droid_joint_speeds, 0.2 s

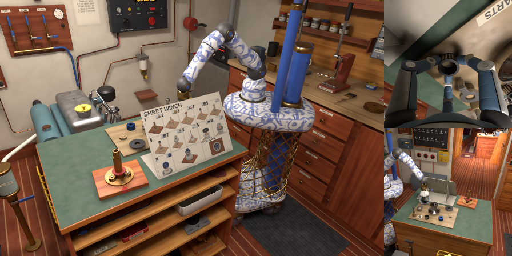R joints -37 40 5 100 -5 39 66, 438 338 34, 1 0 -100, 93 -37 1, 37, tips 0 -25 146, 24 14 146, -23 14 146. Torso joints 571. Base. Camera 197 1536 793, 13 -84 -53, -98 -18 3

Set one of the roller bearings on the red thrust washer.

[0.02, -0.11, 0.01, 0.01, 0.01, 0.10, -0.03, 0.84, 0.000, 0.000, 0.000, 0.000, 0.000, 0.000, 0.000, 0.000, 0.000, 0.000, 0.000, 0.000, 0.00]
